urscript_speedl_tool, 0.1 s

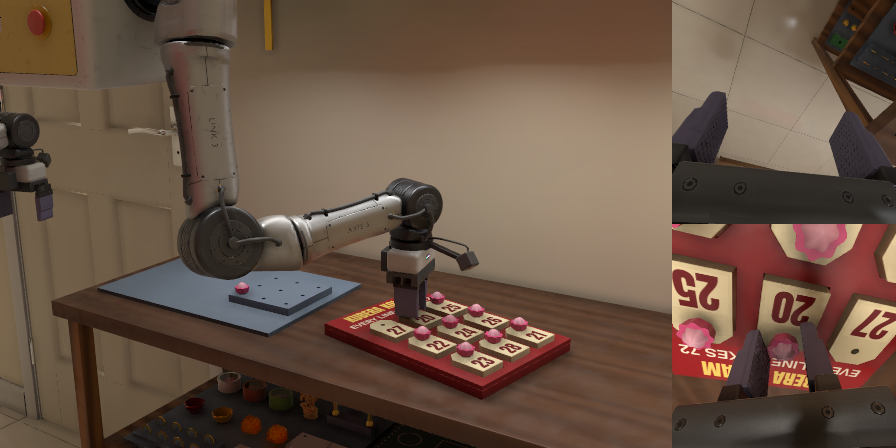R 119 453 1185, 0 100 0, -40 0 -91, 31. L -659 381 1558, 0 100 0, 94 0 -33, 94. Camera 499, 0 26 97, 100 1 0

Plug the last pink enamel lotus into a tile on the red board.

speedl(in_tool([-0.023, -0.002, -0.140, 0.01, 0.01, -0.09]), a=5) # right
rq_move(151) # right
speedl(in_tool([0.000, 0.000, 0.000, 0.00, 0.00, 0.00]), a=5) # left
rq_move(0) # left
